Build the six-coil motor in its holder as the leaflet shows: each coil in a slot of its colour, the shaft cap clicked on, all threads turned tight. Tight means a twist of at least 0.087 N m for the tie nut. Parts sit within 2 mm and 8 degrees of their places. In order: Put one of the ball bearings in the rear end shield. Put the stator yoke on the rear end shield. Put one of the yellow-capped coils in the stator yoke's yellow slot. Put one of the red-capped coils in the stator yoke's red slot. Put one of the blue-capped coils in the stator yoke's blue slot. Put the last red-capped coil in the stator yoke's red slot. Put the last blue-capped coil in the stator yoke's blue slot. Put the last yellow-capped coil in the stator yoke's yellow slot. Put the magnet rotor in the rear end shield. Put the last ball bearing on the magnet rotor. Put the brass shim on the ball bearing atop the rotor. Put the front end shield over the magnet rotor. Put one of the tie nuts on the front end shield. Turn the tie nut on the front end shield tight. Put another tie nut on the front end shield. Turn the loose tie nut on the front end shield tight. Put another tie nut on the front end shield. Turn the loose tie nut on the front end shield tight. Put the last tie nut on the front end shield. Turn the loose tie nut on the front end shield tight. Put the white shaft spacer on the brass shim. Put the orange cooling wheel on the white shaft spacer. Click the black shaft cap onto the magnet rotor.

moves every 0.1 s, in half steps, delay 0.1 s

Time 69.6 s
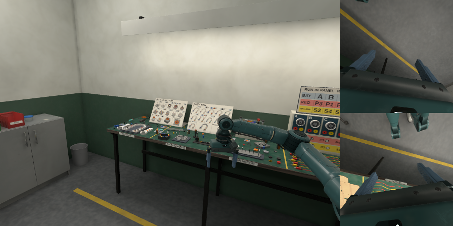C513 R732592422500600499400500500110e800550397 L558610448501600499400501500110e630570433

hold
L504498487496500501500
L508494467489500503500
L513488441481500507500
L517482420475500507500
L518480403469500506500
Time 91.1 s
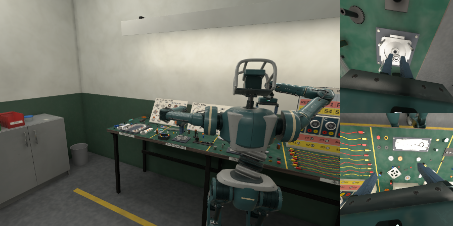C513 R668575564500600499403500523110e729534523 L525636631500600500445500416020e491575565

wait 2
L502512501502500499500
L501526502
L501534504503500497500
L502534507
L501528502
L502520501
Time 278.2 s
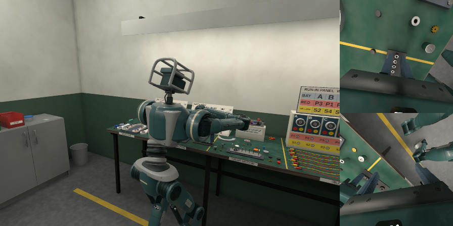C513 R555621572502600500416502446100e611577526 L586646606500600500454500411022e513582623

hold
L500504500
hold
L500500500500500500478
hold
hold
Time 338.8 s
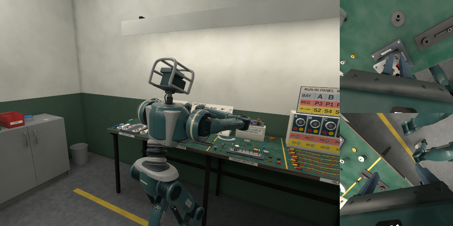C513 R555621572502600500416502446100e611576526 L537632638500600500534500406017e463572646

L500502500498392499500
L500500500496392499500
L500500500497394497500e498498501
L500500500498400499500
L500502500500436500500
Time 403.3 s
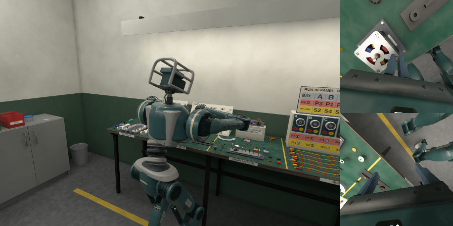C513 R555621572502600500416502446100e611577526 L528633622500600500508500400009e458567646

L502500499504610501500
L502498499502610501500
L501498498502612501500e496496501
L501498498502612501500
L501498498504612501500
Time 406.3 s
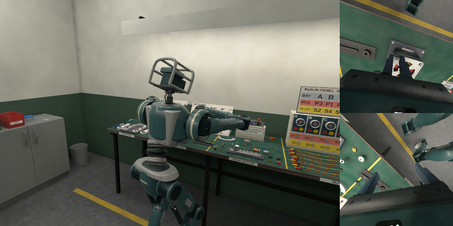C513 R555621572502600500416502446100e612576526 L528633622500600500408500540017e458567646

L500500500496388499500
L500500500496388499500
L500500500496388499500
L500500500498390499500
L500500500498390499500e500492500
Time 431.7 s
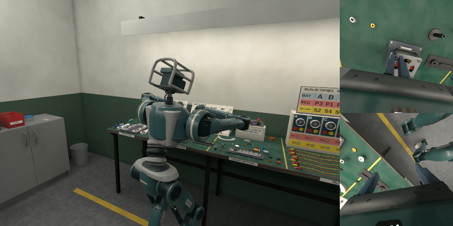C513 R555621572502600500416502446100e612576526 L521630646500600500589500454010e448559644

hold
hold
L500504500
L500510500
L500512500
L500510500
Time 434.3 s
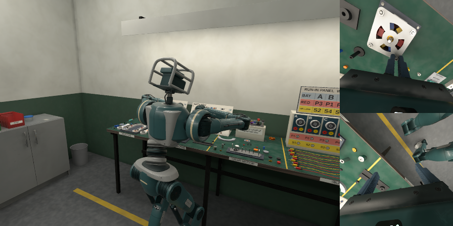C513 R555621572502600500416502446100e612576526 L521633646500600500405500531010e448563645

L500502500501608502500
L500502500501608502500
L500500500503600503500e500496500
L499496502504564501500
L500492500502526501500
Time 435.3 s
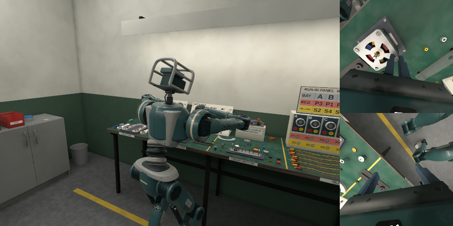C513 R555621572502600500416502446100e612576526 L521633646500600500473500596012e448563645

hold
L498502501500492500500
L498502499500456500500
L500500500498416499500
L500500500498396499500
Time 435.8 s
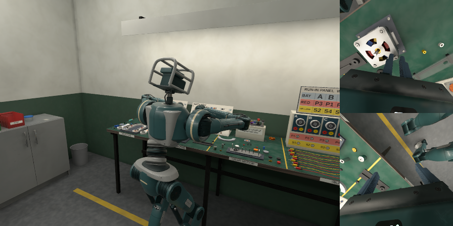C513 R555621572502600500416502446100e612576526 L521632646500600500461500592017e447563645

L500500500499394498500e498496499
L500500500499392498500
L500500500497390497500
L500500500497390497500e498496499
L500500500499392498500
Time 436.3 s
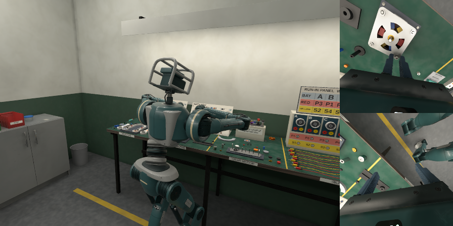C513 R555621572502600500416502446100e612576526 L521632646500600500401500510017e448563645

L500500500499394498500
L500500500497392497500e502492499
L500500500497392497500
L500500500499392498500
L498500499498392499500
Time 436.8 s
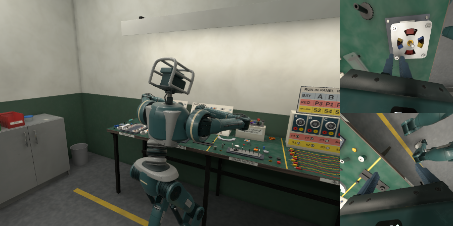C513 R555621572502600500416502446100e612576526 L521632646500600500428500430017e448561645

L500500500498392499500
L500500500499392498500e504494499
L500500500499392498500
L500500500497392497500
L500500500497392497500e498496499
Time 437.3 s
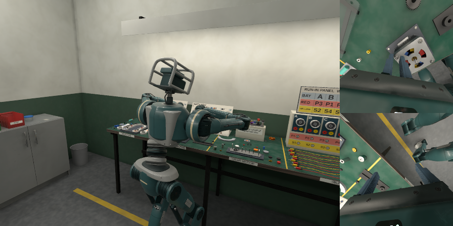C513 R555621572502600500416502446100e612576526 L521632646500600500528500404017e448560644

L500500500499392498500
L500500500499392498500
L500500500498392499500e504492499
L500500500496392499500
L502500501499392498500
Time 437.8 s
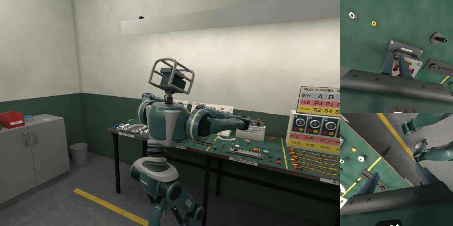C513 R555621572502600500416502446100e612576526 L521632646500600500596500471017e448559644

L500502500499400498500
L500504500498436499500
L500508500500476500500
L500508500500496500500
hold
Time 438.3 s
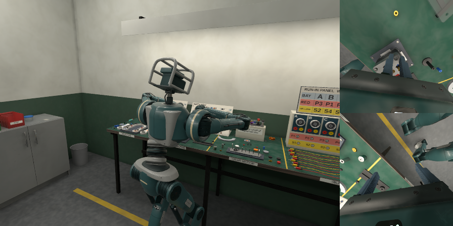C513 R555621572502600500416502446100e612576526 L521633646500600500596500528017e449559644

hold
L500500500500500500483
hold
hold
hold
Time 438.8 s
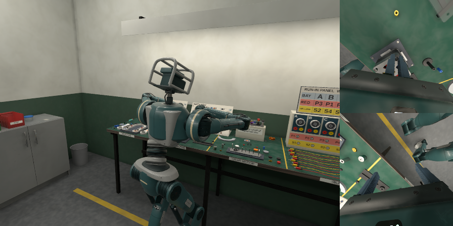C513 R555621572502600500416502446100e612576526 L521633646500600500596500529009e449560644

L500500500500508500500
L500500500502544501500e502492499
L500500500502584501500
L500500500501604502500
L500500500503608503500
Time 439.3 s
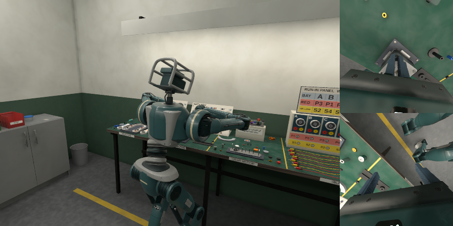C513 R555621572502600500416502446100e612576526 L521633646500600500599500488009e449559644

L500500500503608503500
L500500500501608502500
L500498500501608502500e500500500
L500498500502608501500
L500498500504608501500
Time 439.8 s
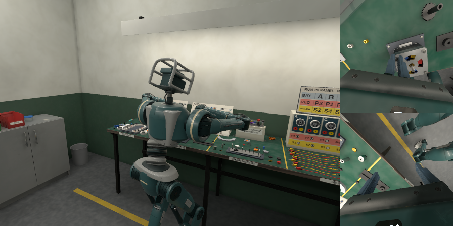C513 R555621572502600500416502446100e612576526 L521633646500600500554500416009e448561645

L500498500504608501500
L500498500503608503500e500498500
L500498500503608503500
L500498500503606503500
L500498500502608501500
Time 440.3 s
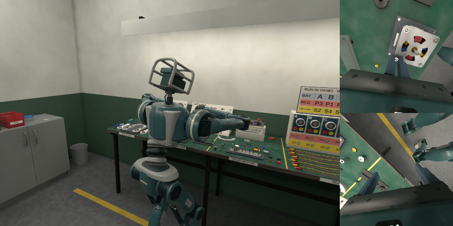C513 R555621572502600500416502446100e612576526 L521633646500600500451500413009e448561645

L499498502502608501500e498498499
L499498502503608503500
L499498502503608503500
L499498502504608501500
L499498502504608501500e500500500
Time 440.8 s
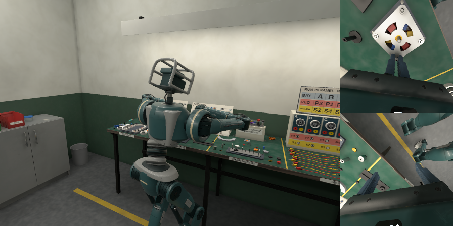C513 R555621572502600500416502446100e612576526 L521633646500600499400500493009e448562645

L501498502504608501500
L502498501503608503500
L502498501503608503500
L502498501504606501500e498498499
L502498501502600501500
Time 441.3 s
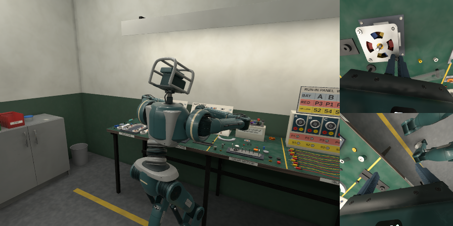C513 R555621572502600500416502446100e612576526 L521633646500600500439500579009e448563645

L502498501502566501500
hold
hold
hold
L500498500502500501510
L500498500502500501508
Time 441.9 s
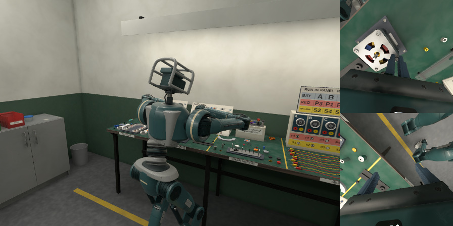C513 R555621572502600500416502446100e612576526 L521633646500600500473500596009e448563645

hold
hold
L500502500498476499500
L500500500498434499500
L500500500499402498500e498494499
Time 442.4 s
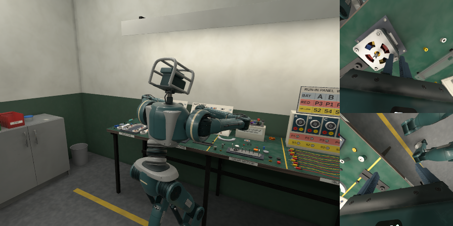C513 R555621572502600500416502446100e612576526 L521633646500600500467500594017e448563645

L500500500499390498500
L500500500497388497500
L500502500496390499500
L500500500497390497500e502492499
L500500500499390498500
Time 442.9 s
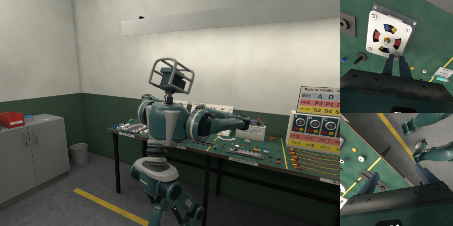C513 R555621572502600500416502446100e612576526 L521633646500600500404500528017e448563645

L498500499499388498500
L498500499498388499500
L500500500497390497500
L502500501497390497500e498494499
L500500500499390498500
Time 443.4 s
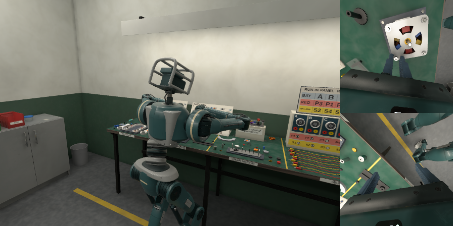C513 R555621572502600500416502446100e612576526 L521633646500600500425500434017e448562645

L500498500498390499500
L500500500499390498500e504496499
L500500500499388498500
L500500500499390498500
L500500500497390497500e498494499
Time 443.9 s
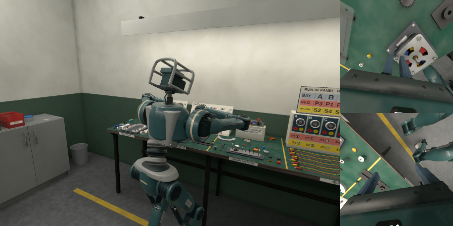C513 R555621572502600500416502446100e612576526 L521633646500600500516500401017e448561645

L500500500497390497500
L500500500499390498500
L500500500498388499500
L500500500496390499500e504494499
L500500500497390497500
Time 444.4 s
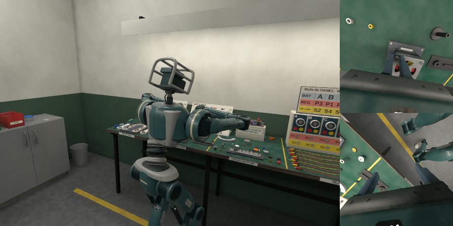C513 R555621572502600500416502446100e612576526 L521633646500600500592500461017e448560645

L500500500499388498500
L500500500498390499500
L500500500498390499500e504492499
L500500500499414498500
L500500500499456498500
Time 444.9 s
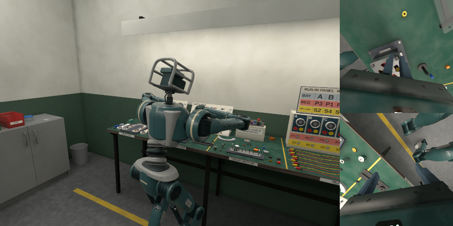C513 R555621572502600500416502446100e612576526 L521633646500600500588500548017e449559644

hold
L500500500
hold
L500500500500500500483
hold
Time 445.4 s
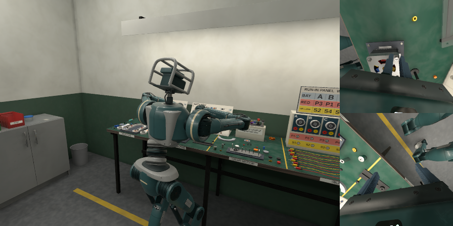C513 R555621572502600500416502446100e612576526 L521633646500600500570500572017e449559644

hold
hold
L500500500501524502500
L500500500501568502500
L500500500501598502500
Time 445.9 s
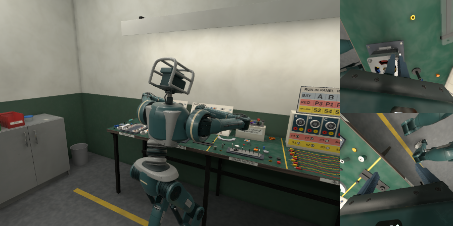C513 R555621572502600500416502446100e612576526 L521633646499600500578500562009e449559644

L500500500502608501500e498500499
L500500500504610501500
L500500500504610501500
L500500500502610501500
L500500500501610502500e502500501
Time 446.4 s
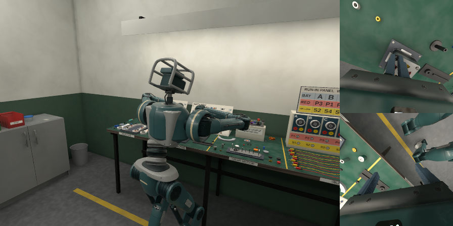C513 R555621572502600500416502446100e612576526 L521633646500600500595500469009e449560644

L500500500503612503500
L500500500504612501500
L500500500502610501500
L500500500501610502500
L500500500503610503500e500498500
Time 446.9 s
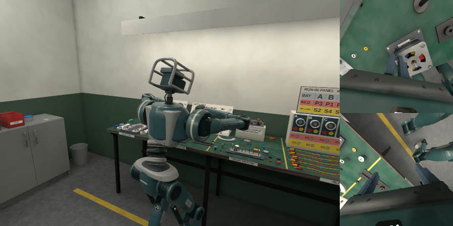C513 R555621572502600500416502446100e612576526 L521633646500600500524499403009e448561645

L500500500503610503500
L500500500503610503500
L500500500504612501500
L500498500504612501500e498500499
L500498500504610501500
